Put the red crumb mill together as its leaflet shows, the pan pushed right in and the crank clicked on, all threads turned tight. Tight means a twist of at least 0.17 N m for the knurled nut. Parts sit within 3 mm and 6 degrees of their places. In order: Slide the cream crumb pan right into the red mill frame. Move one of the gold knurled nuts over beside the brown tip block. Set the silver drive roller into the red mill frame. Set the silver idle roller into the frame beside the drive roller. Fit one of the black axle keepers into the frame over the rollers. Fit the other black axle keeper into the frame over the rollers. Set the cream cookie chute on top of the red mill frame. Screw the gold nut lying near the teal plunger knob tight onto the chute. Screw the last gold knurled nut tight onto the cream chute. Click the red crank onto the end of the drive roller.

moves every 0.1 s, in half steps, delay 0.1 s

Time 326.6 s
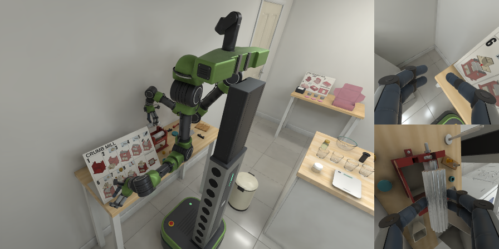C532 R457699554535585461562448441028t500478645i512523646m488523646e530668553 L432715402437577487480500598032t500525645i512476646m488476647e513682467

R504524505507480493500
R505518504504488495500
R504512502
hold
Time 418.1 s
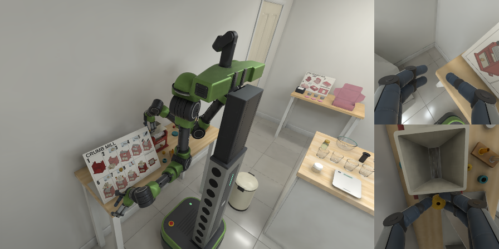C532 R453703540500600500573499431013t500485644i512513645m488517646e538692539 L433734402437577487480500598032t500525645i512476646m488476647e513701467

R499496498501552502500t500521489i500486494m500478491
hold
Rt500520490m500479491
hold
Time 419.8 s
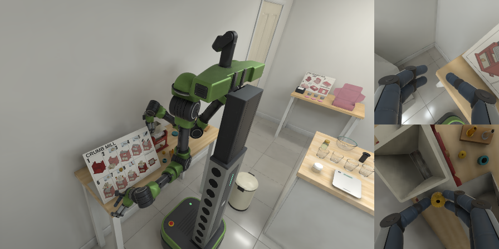C532 R452703539500600500553500415021t500481644i512519646m488521647e535690537 L433734402437577487480500598032t500525645i512476646m488476647e513701467

R504498502501420502500
R503498500500452503500
Ri500499500
hold
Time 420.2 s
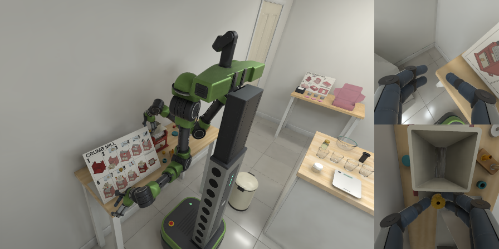C532 R452703539500600500586500450020t500481644i512517645m488521647e540693540 L433734402437577487480500598032t500525645i512476646m488476647e513701467

Rt500501502i500503502m500494500
R503498500500500500500
hold
Rt500499500i500500501m500498499
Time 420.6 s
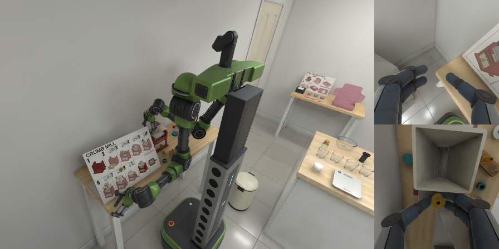C532 R452703539500600500587500451020t500482645i512519647m488518648e540693540 L433734402437577487480500598032t500525645i512476646m488476647e513701467

Rt500508497i500493498m500491497
Rt500517493i500486495m500485494
Rt500522489i500482492m500480491
Rt500517492i500487495m500482493
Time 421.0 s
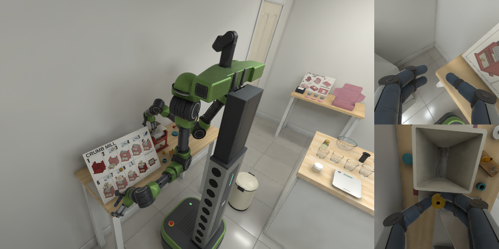C532 R452703539500600500587500451014t500485644i512515645m488518647e540693540 L433734402437577487480500598032t500525645i512476646m488476647e513701467

R503498500500518500500t500514494i500489496m500483494
R503496500500550500500
R503498500500578500500
R503498500500594500500
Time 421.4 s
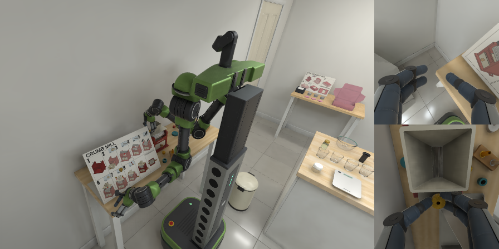C532 R452703539500600500573500431014t500485644i512514645m488518647e538692539 L433734402437577487480500598032t500525645i512476646m488476647e513701467

R502496499501582502500t500516493i500489496m500481493
R502496499501550502500t500518492i500487495m500480492
Rt500520490i500486494m500479491
Rt500519491m500480492
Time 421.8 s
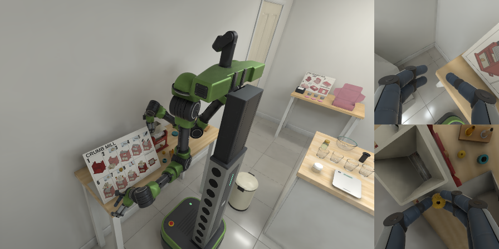C532 R453703539500600500544500410013t500485644i512514645m488516647e534690537 L433734402437577487480500598032t500525645i512476646m488476647e513701467

R500496500500502500500i500486495
hold
Rt500509497i500493498m500490497
Rt500500499i500500499m500499500
Rt500499500i500501500m500501500
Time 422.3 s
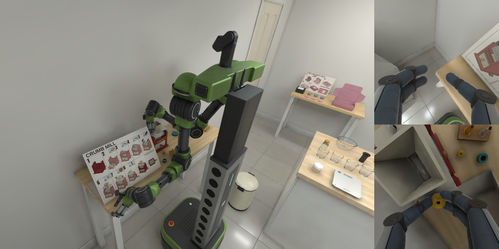C532 R453703539500600500543500410015t500484644i512515646m488518647e534689537 L433734402437577487480500598032t500525645i512476646m488476647e513701467

Rt500498500i500503500m500502500
Rt500497500i500503500m500503500
hold
Ri500501499m500502499
hold
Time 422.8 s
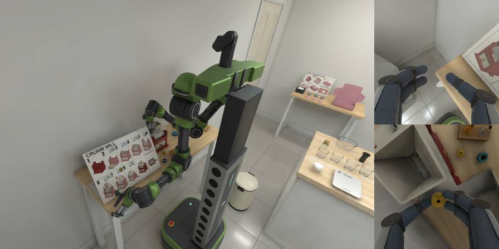C532 R452703539500600500543500410022t500481644i512519646m488520647e534689537 L433734402437577487480500598032t500525645i512476646m488476647e513701467

R506500501500482500500t500501500
R506500501500450500500t500501500
R504500502500420500500i500499500
R503498500500406500500t500499500i500500501m500501500
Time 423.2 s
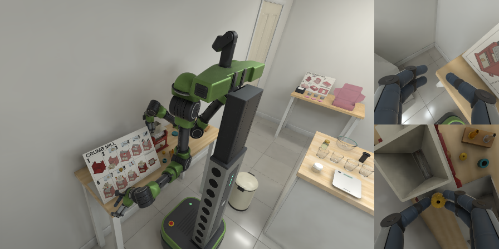C532 R452703539500600500564500423021t500482644i512519645m488521646e537691538 L433734402437577487480500598032t500525645i512476646m488476647e513701467

R503498500501420502500t500498501i500501501
R503498500500452503500t500497501
Ri500501500
Ri500502500
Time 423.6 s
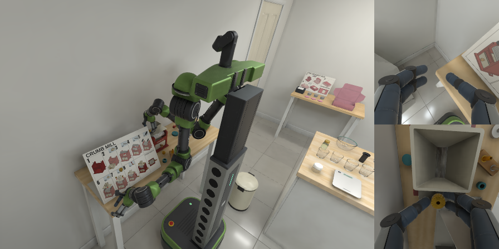C532 R452703539500600500586500450024t500480645i512520646m488522646e540693540 L433734402437577487480500598032t500525645i512476646m488476647e513701467

Rt500504500i500496500m500495500
Ri500496500
hold
Rt500503500i500496500m500500501
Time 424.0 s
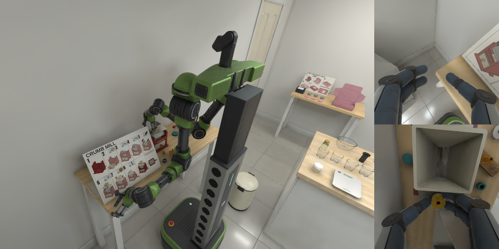C532 R452703539500600500587500450019t500482645i512517646m488519647e540693540 L433734402437577487480500598032t500525645i512476646m488476647e513701467

Rt500504498i500497499m500496498
Rt500512495i500492497m500489496
Rt500513494i500491496m500487495
Rt500515494i500490496m500487495
R503498500500518500500t500516492i500488495m500485494
R503496500500550500500t500516493
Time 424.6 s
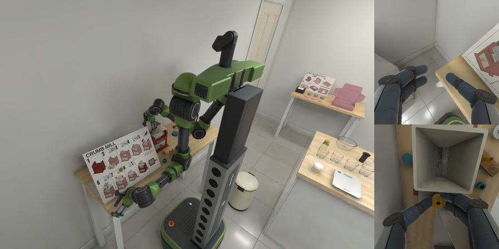C532 R452703539500600500586500450014t500485644i512514645m488517646e540693540 L433734402437577487480500598032t500525645i512476646m488476647e513701467

R504496499500578500500t500518492i500487495m500483494
R503496500500594500500t500521490i500485494m500481492
R502496499501582502500t500523488i500483493m500479491
R502496499501550502500t500524487i500482492m500477490
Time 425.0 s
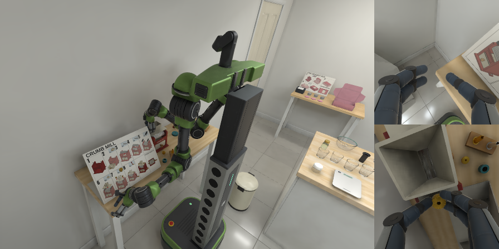C532 R453703540500600499551500414013t500485644i512514645m488517646e535690537 L433734402437577487480500598032t500525645i512476646m488476647e513701467

Rt500524488
Rt500523488i500483493m500478491
hold
R499496498500502500500
hold
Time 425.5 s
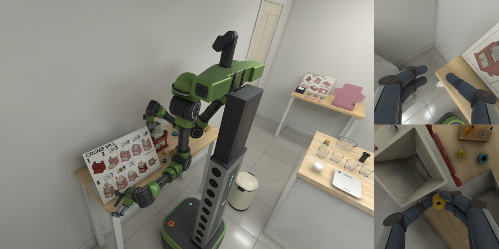C532 R453703540500600500544500410013t500485644i512513645m488517646e534690537 L433734402437577487480500598032t500525645i512476646m488476647e513701467

hold
Rt500512495i500492497m500488496
Rt500499500i500499500m500499500
Rt500498500i500501500m500501500
Rt500498500i500503500m500503500
Rt500498500
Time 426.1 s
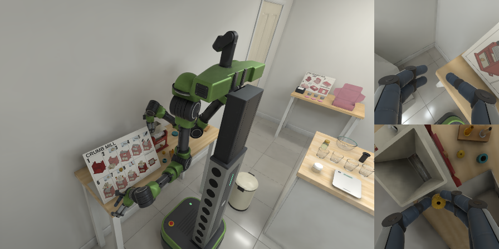C532 R453703540500600500543500410017t500483644i512515646m488520647e534689537 L433734402437577487480500598032t500525645i512476646m488476647e513701467

hold
hold
hold
R502500499500486500500t500501500i500499499
R503500500500464500500
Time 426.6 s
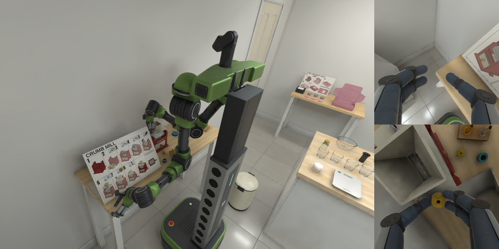C532 R452703539500600500544500410021t500481644i512519646m488521646e534689537 L433734402437577487480500598032t500525645i512476646m488476647e513701467

R504500502500444500500i500498499
R504498502500432500500
R504498502501442502500i500497499
R503498500501464502500
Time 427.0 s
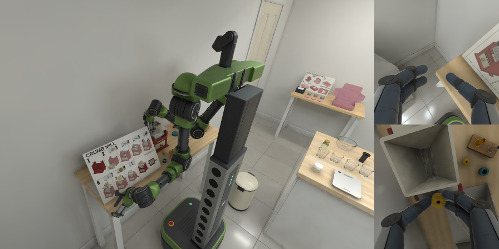C532 R452703539500600500570500429020t500482644i512518645m488521646e537691538 L433734402437577487480500598032t500525645i512476646m488476647e513701467

Ri500499500
hold
Rt500502501i500504501m500495500
Ri500504501
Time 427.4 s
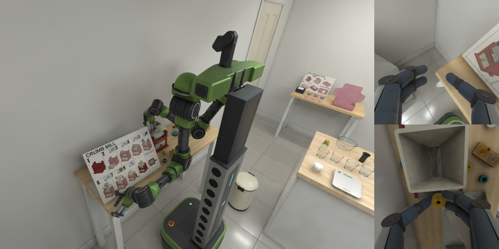C532 R452703539500600501577500436019t500483644i512518645m488520646e539692539 L433734402437577487480500598032t500525645i512476646m488476647e513701467

Rt500502501
Rt500503499i500497500m500496499
Rt500511495i500489497m500490496
Rt500516492i500486495m500486494
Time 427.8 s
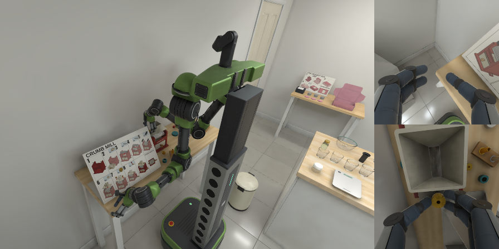C532 R452703539500600500577500436016t500484645i512517646m488519647e539692539 L433734402437577487480500598032t500525645i512476646m488476647e513701467

R504500502500514500500t500512494i500491497m500488495
R504498502498536501500t500513494i500491497m500488495
R504498499498556501500t500515493i500489496m500485494
R504498499500568500500t500517492i500487496m500484494
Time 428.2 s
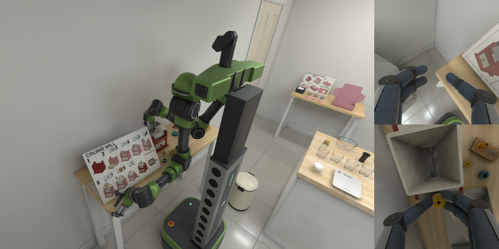C532 R452703539500600500569500427013t500486643i512516645m488517646e538692539 L433734402437577487480500598032t500525645i512476646m488476647e513701467

R503498500500558500500t500520490i500485495m500482493
R502498499500536500500t500523487i500484493m500479491
Rt500525485i500483492m500477490
Rt500525486
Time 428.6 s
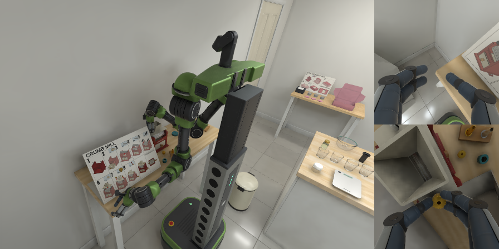C532 R453703540500600500544500410012t500486643i512514645m488517646e534689537 L433734402437577487480500598032t500525645i512476646m488476647e513701467

R502496499
Rt500524487
Rt500513495i500491497m500488496
Rt500500499i500499500m500499500
Rt500499500i500501500m500501500
Rt500498500i500503500m500503500
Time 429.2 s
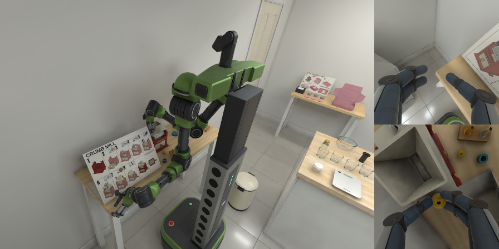C532 R453703540500600500543500410014t500485643i512515645m488518646e534689537 L433734402437577487480500598032t500525645i512476646m488476647e513701467

hold
hold
R502498499500482500500m500499500
R502498499500450500500t500500499
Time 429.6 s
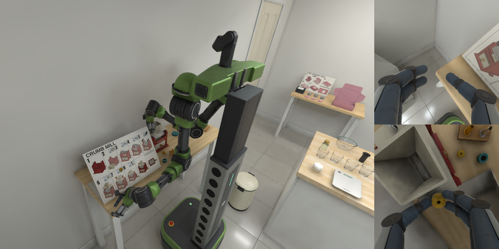C532 R452703539500600500545500411019t500483644i512518645m488520646e534689537 L433734402437577487480500598032t500525645i512476646m488476647e513701467

R503500500500422500500m500499500
R503500500501406502500
R504498502501420502500
R503498500500450503500t500501500
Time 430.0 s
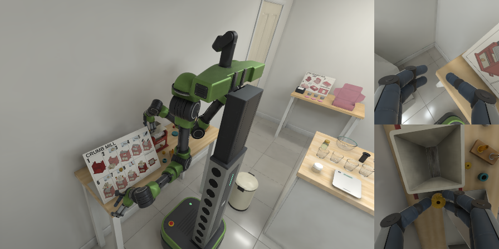C532 R452703539501600500579500439019t500483643i512518645m488520646e538692539 L433734402437577487480500598032t500525645i512476646m488476647e513701467

R503498500
hold
Rt500494502i500498501m500501500
Rt500500501i500499500m500497499
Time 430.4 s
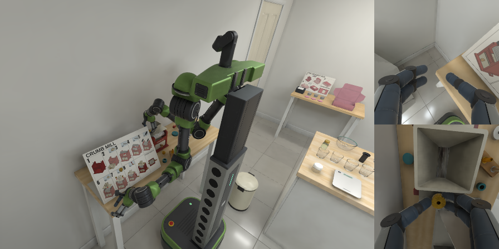C532 R452703539500600500587500451020t500482643i512518645m488520646e540693540 L433734402437577487480500598032t500525645i512476646m488476647e513701467

Rt500511496i500491497m500489496
Rt500523490i500484493m500481493
Rt500522489i500482493m500481493
Rt500519492i500485495
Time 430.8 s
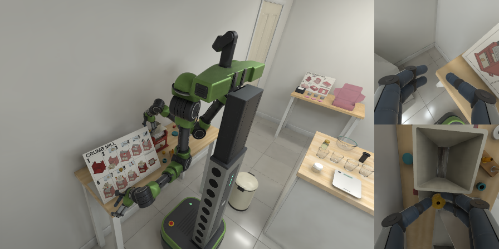C532 R452703539500600500587500451014t500485643i512515644m488517645e540693540 L433734402437577487480500598032t500525645i512476646m488476647e513701467

hold
Rt500518492
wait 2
R503498500500528500500t500523488i500484493m500478491
R503498500500550500500t500526485i500481491m500476489
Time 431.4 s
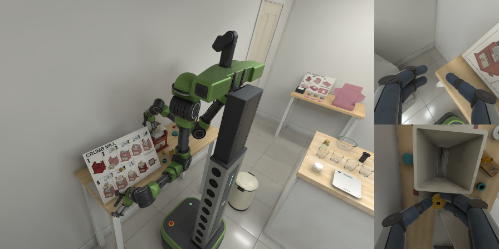C532 R452703539500600500587500450013t500485643i512513645m488517645e540693540 L433734402437577487480500598032t500525645i512476646m488476647e513701467

R502498499500546500500t500527485i500480491m500474488
R500498497501526502500t500527485m500472487
Ri500483492
hold
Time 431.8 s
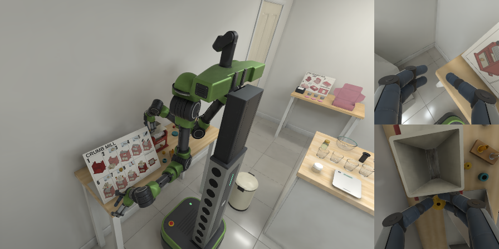C532 R453703540500600500573500432011t500486642i512510644m488518646e539692539 L433734403437577487480500598032t500525645i512476646m488476647e513701467

hold
R499498496500542500500
R499498496500576500500
R498498497500572500500t500525486i500486493m500470486
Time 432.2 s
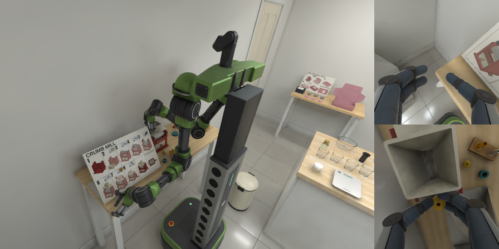C532 R453703540500600500564500423010t500486642i512509644m488519646e538691538 L433734403437577487480500598032t500525645i512476646m488476647e513701467

hold
R495498496501516502500t500525487i500488494
hold
hold
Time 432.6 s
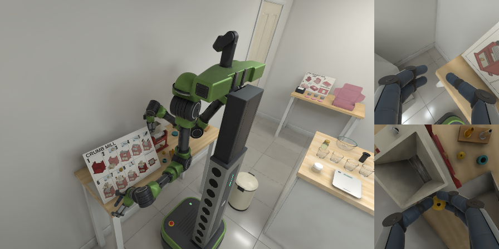C532 R453703540500600500544500410010t500486642i512508644m488519646e534690537 L433734402437577487480500598032t500525645i512476646m488476647e513701467

Rt500519491i500492496m500477490 L494494502496504501500t500501500i500499500m500498500
R495496496t500507498i500497499m500492498 L486486505491508501500
R495492496501498502500t500499500i500501500m500501500 L473472510484516505500
R495484496501490502500t500498500i500502500m500502500 L461458511476522505500
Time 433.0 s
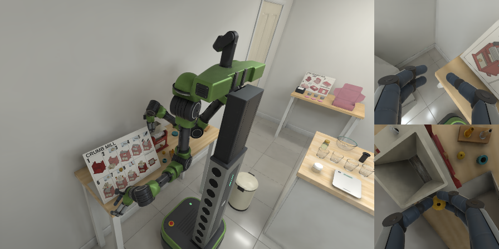C532 R453703540500600500544500410013t500485643i512510644m488520646e534690537 L431732403435575486485505599034t500526645i512475646m488474647e513701467

R495470496501478502500t500497500i500503500m500503500 L453448507470526507500
R495454496500468500500t500496500i500503499m500503500 L450440502467528509500
R497440500501464502500t500492501i500510500m500504500 L447436499465526510500
R497430502501464504500t500492502i500512501 L447432499465526513500
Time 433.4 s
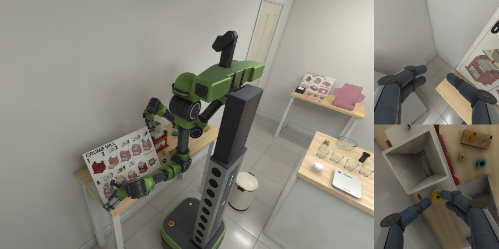C532 R452696539500600501559500419022t500480643i512515644m488524646e533689537 L421722404430569483500523597035t500526645i512475646m488474647e511701463

R490412503500472510500i500510502 L450428499465526513500
R481396504497482517500t500496501 L451428501463526514500
R472384503495492524500t500498501i500503501 L450428502462526513500
R470378502491500529500 L448430503462524513500
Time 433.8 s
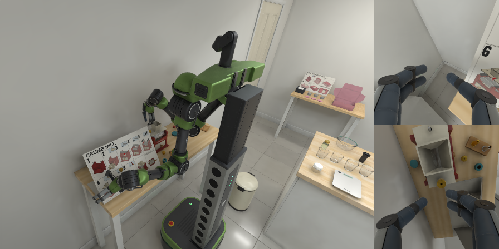C532 R449682540493600500568505427033t500474645i512525646m488526646e529686537 L413711404422560481511542590035t500526645i512475646m488474647e509701459

R469376505486504532500 L449428505465524513500
R471376508483508535500t500499500 L453430510465524513500
R475376510479510535500 L453428514465526513500
R479378512477512536500 L456430517462526513500
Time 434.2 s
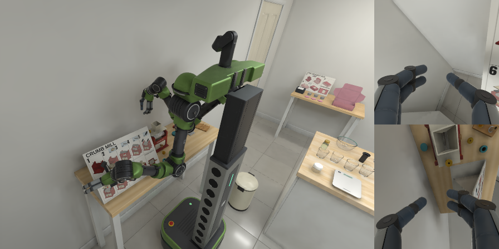C532 R442657541471595491564512424035t500473645i512526646m488526646e517678538 L402697406414548482520564574035t500526645i512475646m488474647e503701454

R482382516476512535500 L456430522462526513500
R483386517474514536500 L457432526464526511500
R487390519473514534500 L458434531465526513500
R492396523472514533500 L459434532465526513500
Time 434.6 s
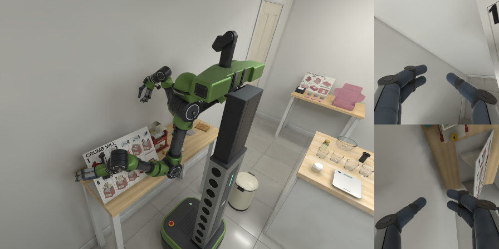C532 R438639543452586482555513418036t500473645i512526646m488526646e512672540 L395687410409539485525578557035t500526645i512475646m488474647e498700451

R496398525472514533500 L463436537464526511500
R498400528470514534500 L463438541464528511500
R501400529470514534500 L467442546465528510500
R504402529469514532500 L469444550465528510500
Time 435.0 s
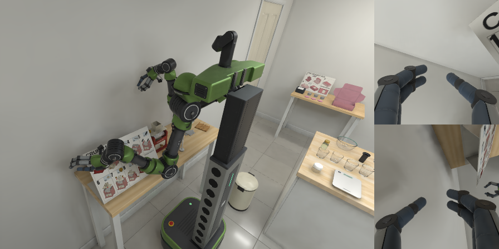C532 R436619548432568472544508411036t500473645i512526646m488526646e505665547 L387674418404529494526591531035t500526645i512475646m488474647e491699449

R508404531469514532500 L473446554465528510500
R510406535468512531500 L473448559465528510500
R514408537468512531500 L476452562465528510500
R518410539468512531500 L478456565464528509500
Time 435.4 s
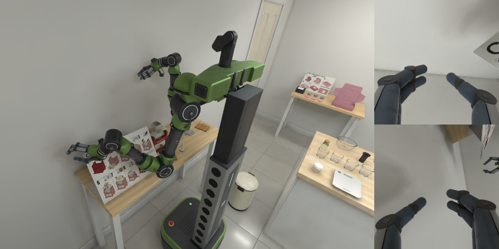C532 R436604552420550468537500407036t500473645i512526646m488526646e502661552 L382666426403524504524597510035t500526645i512475646m488474647e487698449

R521412539468512531500 L482460567466528507500
R524412540467512529500 L484462571466530507500
R526416543467512529500 L488466573466530507500
R530418545467512529500 L490470574466530507500
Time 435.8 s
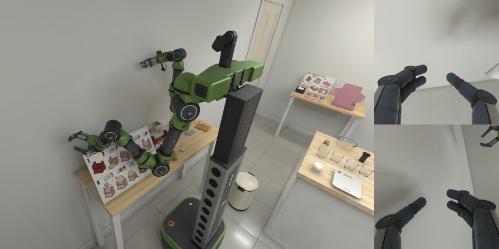C532 R440586560409525467531486406036t500473645i512526646m488526646e500655561 L378659441404521518518597482035t500526645i512475646m488474647e481696450

R533422545466510527500 L495474578465530506500
R537422547464510529500 L499478580466530505500
R540424548464510529500 L503482582466530505500
R541428549464508529500 L506486582466530505500
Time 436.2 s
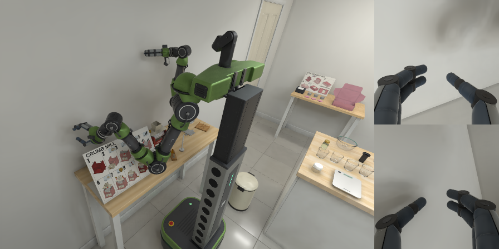C532 R444573567405505469528473408036t500473645i512526646m488526646e500652568 L377656453407523529510592462035t500526645i512475646m488474647e478696453

R542432551464508526500 L509490585468532504500
R546436553464508526500 L512494585467532502500
R547440555463508527500 L517498584467532502500
R550444555463508527500 L519502585467532502500
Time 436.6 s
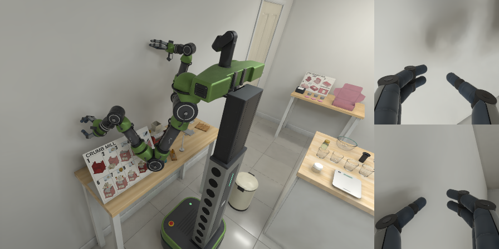C532 R452560578405481477529456415036t500473645i512526646m488526646e502648580 L379655470414529543498581441035t500526645i512475646m488474647e476695458

R550446555462508525500 L524506584467532502500
R553450556460506524500 L528508583468532501500
R552456558460506524500 L534512581468532501500
R553462560462506523500 L537514582468534501500
